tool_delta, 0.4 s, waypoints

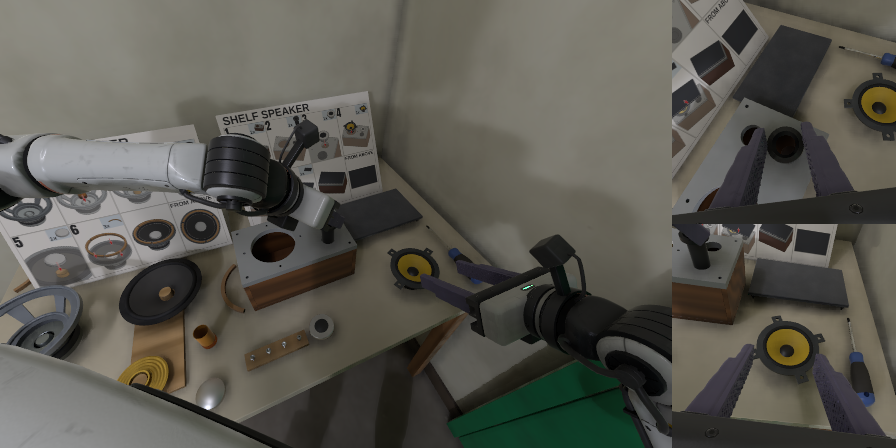R 197 397 258, -28 64 71, 93 0 37, 68. L -16 360 369, 34 78 53, 84 0 -55, 40. Base. Head 18 46. Camera 535, 0 72 70, 100 0 0

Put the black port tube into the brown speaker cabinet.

R500500500 L498500502500500500490 B500500500 E500500
